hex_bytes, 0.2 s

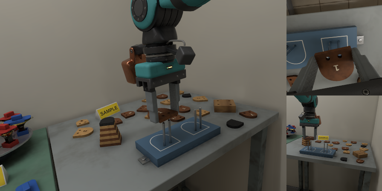R 34 156 381, 0 100 1, -78 0 -63, 59. Camera 263, -3 28 96, 99 11 0

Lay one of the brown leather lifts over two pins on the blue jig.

8007FC83D80080080090B
